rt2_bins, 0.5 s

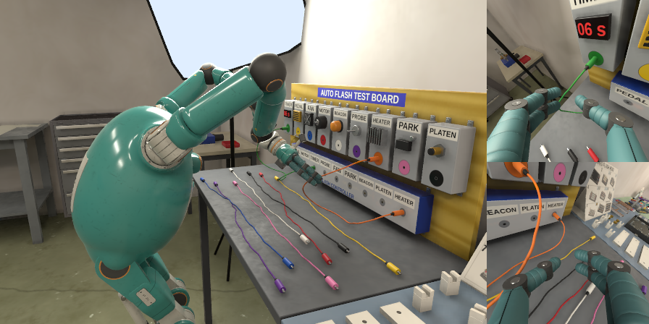R 479 -316 148, 48 -70 -53, -62 -70 35, 20, tips 0 -19 145, 12 18 146, -12 19 147. L 552 268 230, 47 70 -53, 63 -69 -35, 21, tips 0 19 145, 12 -18 146, -12 -18 146. Base. Camera -30 -1179 462, 30 92 -25, 95 -31 -2

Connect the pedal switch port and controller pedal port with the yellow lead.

0 126 33 119 128 129 73 214 128 128 128 128 128 128 128 128 128 106 78 69 129 127 189 213 128 128 128 128 128 128 128 128 128 128 128 128
